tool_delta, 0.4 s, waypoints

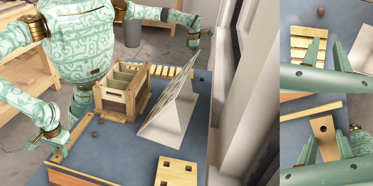R -313 666 494, 0 100 0, -95 0 31, 35. L 319 529 1038, 19 98 -6, -32 0 -95, 27. Base. Camera 682, 0 60 80, 100 0 0

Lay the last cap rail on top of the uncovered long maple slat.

R500500460500500500465 L500499499501501499500
